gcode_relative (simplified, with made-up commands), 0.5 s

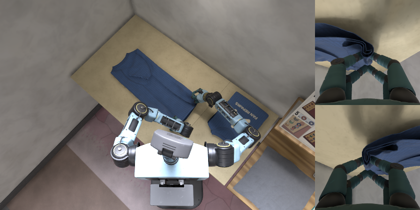R 535 -148 85, 41 47 -78, -72 69 3, 1, tips 18 -8 127, 19 10 127, -19 5 127, -19 -5 127. L 348 17 84, 45 43 -78, -72 70 -3, 1, tips 19 6 127, 19 -11 127, -19 -5 127, -19 5 127. Base. Camera -96 -48 1700, 33 9 -94, 1 -100 -9

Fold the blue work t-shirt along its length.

T1 G91 G1 X-8.4 Y-15.3 Z24.8 A-4.4 B3.6 C-0.3 S0.0
T2 G91 G1 X-12.5 Y-11.9 Z24.7 A-3.7 B4.5 C-0.3 S0.0
